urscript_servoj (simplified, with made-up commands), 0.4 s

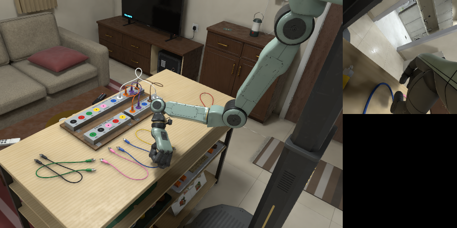R joints -23 9 77 46 -103 -146, 375 295 25, 7 47 -88, -96 27 7, 10, tips 22 35 129, 24 78 131, 8 52 90, -13 49 80. Torso joints 772. Base. Camera -179 964 931, 49 -65 -58, -76 -64 9
servoj([-0.4005, 0.1577, 1.3393, 0.7972, -1.8000, -2.5556])
rq_move(232)
set_thumb([0.022, 0.035, 0.129])
set_index([0.024, 0.078, 0.131])
set_middle([0.008, 0.052, 0.090])
set_ring([-0.013, 0.049, 0.080])
set_torso([0.772])
set_base([0.000, 0.000, 0.0000])

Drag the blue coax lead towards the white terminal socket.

servoj([-0.3879, 0.1542, 1.2709, 0.7831, -1.7476, -2.6153])
set_middle([0.008, 0.053, 0.089])
set_ring([-0.013, 0.048, 0.079])
set_base([0.000, 0.000, -0.0001])
